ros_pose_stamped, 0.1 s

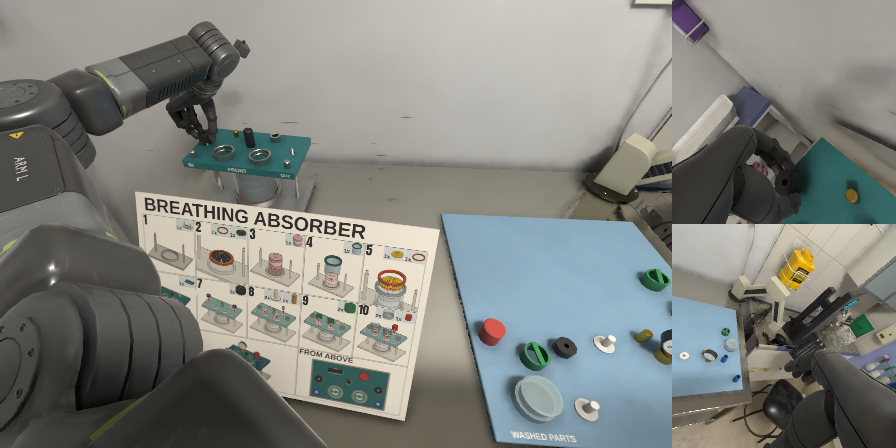R 364 -385 484, 0 0 -100, 100 0 0, 96, tips 15 -12 123, 21 106 124, 4 106 125, -13 107 122, -28 104 102. L 355 728 176, 1 2 -100, 28 -96 -2, 24, tips 15 -25 124, 24 -63 126, 6 -65 125, -10 -43 56, -22 -42 51. Base. Head 41 45. Camera 52 55 552, 53 46 -71, 66 -75 0
right_pose: {position: {x: 0.3643, y: -0.3854, z: 0.4838}, orientation: {x: 0.707, y: 0.707, z: 0.000, w: 0.000}}
right_gripper: {position: 0.0960}
right_thumb: {thumb_x: 0.0150, thumb_y: -0.0121, thumb_z: 0.1231}
right_index: {index_x: 0.0211, index_y: 0.1057, index_z: 0.1242}
right_middle: {middle_x: 0.0040, middle_y: 0.1063, middle_z: 0.1253}
right_ring: {ring_x: -0.0125, ring_y: 0.1067, ring_z: 0.1216}
right_little: {little_x: -0.0281, little_y: 0.1044, little_z: 0.1022}
left_pose: {position: {x: 0.3546, y: 0.7282, z: 0.1758}, orientation: {x: -0.990, y: -0.142, z: -0.009, w: 0.011}}
left_gripper: {position: 0.0236}
left_thumb: {thumb_x: 0.0151, thumb_y: -0.0254, thumb_z: 0.1243}
left_index: {index_x: 0.0236, index_y: -0.0634, index_z: 0.1256}
left_middle: {middle_x: 0.0062, middle_y: -0.0646, middle_z: 0.1249}
left_ring: {ring_x: -0.0100, ring_y: -0.0431, ring_z: 0.0558}
left_little: {little_x: -0.0220, little_y: -0.0420, little_z: 0.0508}
base: {forward: 0.0000, left: 0.0000, turn_left: 0.000}
head: {pan: 0.720, tilt: 0.787}

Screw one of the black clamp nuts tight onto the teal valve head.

right_pose: {position: {x: 0.3642, y: -0.3853, z: 0.4838}, orientation: {x: 0.707, y: 0.707, z: 0.001, w: -0.001}}
right_thumb: {thumb_x: 0.0149, thumb_y: -0.0120, thumb_z: 0.1231}
left_pose: {position: {x: 0.3560, y: 0.7285, z: 0.1747}, orientation: {x: -0.990, y: -0.142, z: -0.009, w: 0.011}}
left_gripper: {position: 0.0086}
left_thumb: {thumb_x: 0.0169, thumb_y: -0.0453, thumb_z: 0.1184}
left_index: {index_x: 0.0216, index_y: -0.0511, index_z: 0.1216}
left_middle: {middle_x: 0.0062, middle_y: -0.0573, middle_z: 0.1220}
left_ring: {ring_x: -0.0103, ring_y: -0.0424, ring_z: 0.0561}
left_little: {little_x: -0.0216, little_y: -0.0420, little_z: 0.0508}
